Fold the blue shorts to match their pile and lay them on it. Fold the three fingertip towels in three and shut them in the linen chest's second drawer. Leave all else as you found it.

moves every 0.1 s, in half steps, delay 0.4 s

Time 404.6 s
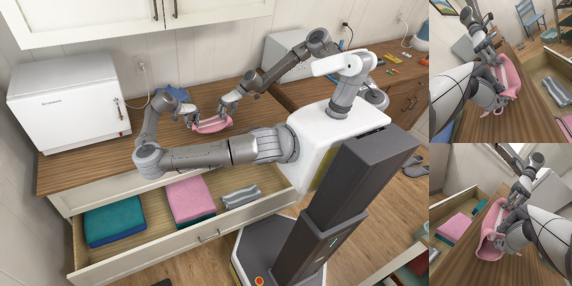C545 R523710508485599495408484463006t517538634i525560636m506561635r489554631e626619531 L483710490514599508416516448006t516465635i525443637m506443635r489448632e453666391

Rt501513496 L502498497t502481494
Rt501513496 Lt502481494
Rt501513496 Lt502481494
Rt501513496 Lt502481494
Rt501513496 Lt502481494
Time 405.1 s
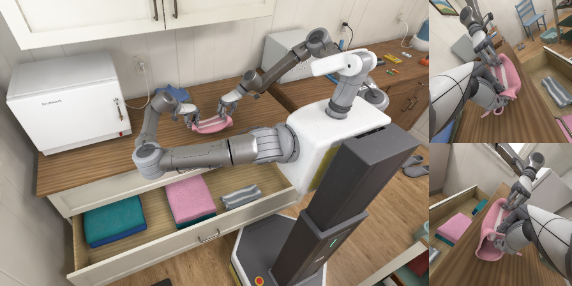C545 R523710508485599494408484463006t517538634i525560636m506561635r489554631e626619531 L483710490514599508416516448006t516465636i525443637m507443636r489448632e453665391

R506496490t501513496 L506496490t502481494
R512496474t501513496 L510496473t502481494
R514494459t501513496 L514494459t502481494
R516494453t501513496 L516494453t502481494
R518496452t501513496 L517496451t502481494
R518498452t501513496 L517496451t502481494
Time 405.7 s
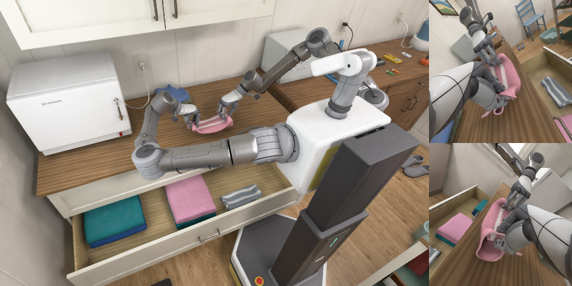C545 R524710505485599494408484463006t517538634i525560636m506561635r489554631e627619531 L484710487514599508416516448006t516465635i525442637m507443636r489448632e453665388

R518498452t501513496 L518498450t502481494
R520496451t501513496 L521498449t502481494
R521496449t501513496 L521498449t502481494
R522498447t501513496 L521498449t502481494
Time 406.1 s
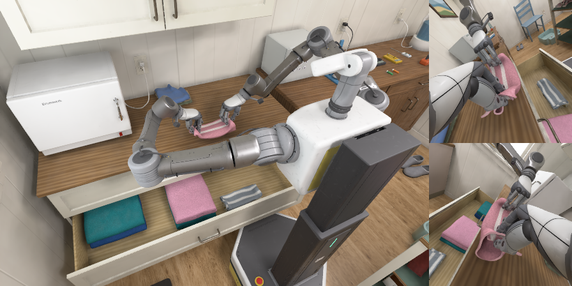C545 R526709496485599495408484463006t517538634i525560636m506561635r489554631e627617531 L486709478514599508416516448006t516465635i525442637m507443636r489448632e453662381

R524504447t501513496 L524502447t502481494e509484456
R527510443499500497500t501513496 L527508443499500502500t502481494
R527518443t501513496 L527518443t502481494
R527528443t501513496 L526528445499500502500t502481494
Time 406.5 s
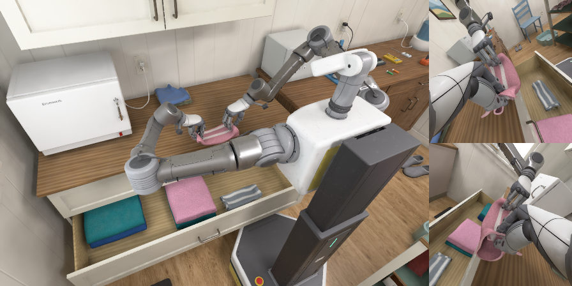C545 R530709485485599495408484463006t517538634i525560636m506561635r489554631e627617531 L490709467514599508416516448006t516465635i525442637m507443636r489448632e454656370

R525536454501500498500t501513496 L525536454t502481494
R522542466t501513496 L520540468499500502500t502481494
R520548477501500498500t501513496 L518548479t502481494
R518558483499500497500t501513496 L517558485496502502500t502481494
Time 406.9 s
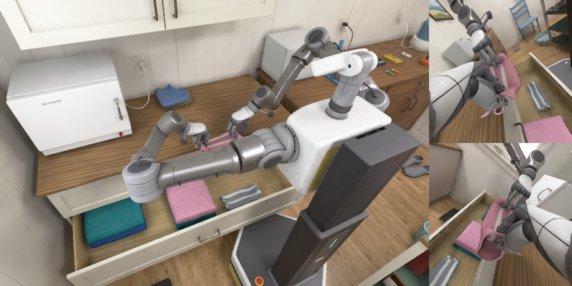C545 R536713472486599494408485463006t517538634i525560636m506561635r489554631e624621531 L496713454512599508416515448006t516465635i525443637m507443636r489448632e457649357

R516564486499500497500t501513496 L516564486t502481494
R514568490502500497500t501514496 L515566488498500503500t502481494
R514572490t501514496 L514570490t502481494
R513570491501500498500t501513496e493562496 L513568491t502481494
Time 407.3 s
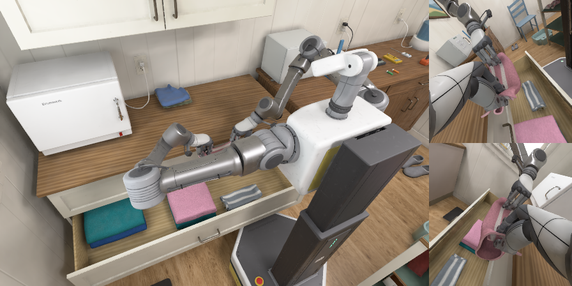C545 R540724466488599495408487463006t517538634i525560636m506561635r489554631e621632531 L500724448511599507416513448006t516465635i525443637m507443636r489448632e458653355

R513568494501500498500t501513496e498556496 L514566492498500503500t502481494
R517566496501500498500t501513496 L518566495t502481494
R520564498501500498500t501513496 L520564498500500504500t502481494
R523564501502500497500t501513496 L522564502t502481494
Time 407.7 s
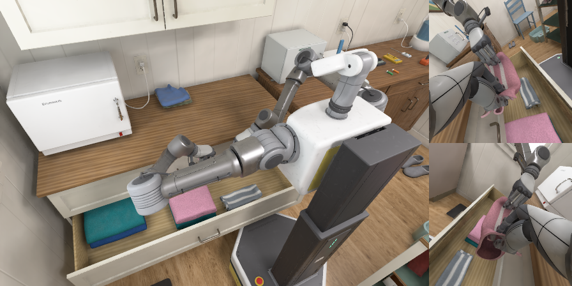C545 R542738464490599496408489463006t517539634i525560636m506561635r489554631e620643532 L502738446510599506416512448006t516465635i525443637m507443636r489448632e459660355

R526564504t501513496 L523562505499500502500t502481494
R526564507501500498500t501513496 L525562506498500503500t502481494
R528564508501500498500t501513496 L528562508t502481494
R530562509501500498500t501513496e521546492 L530560509t502481494
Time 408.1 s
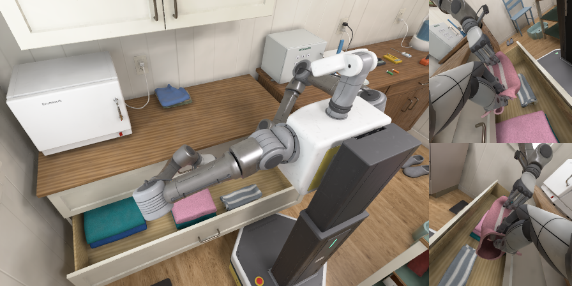C545 R545753464492600496407491463006t517539634i525560636m506561635r489554631e621657530 L506753446508600505415509448006t516465635i525443637m507443636r489448632e461671357

R530560509t501513496e524544492 L530558509499500502500t502481494
R529558511501500498500t501514496e530546491 L529556511500500504500t502481494
R530556512502500497500t501514496e530544491 L530556509500500504500t502481494
R530554512502500497500t501514495e528542489 L531554510498500503500t502481494
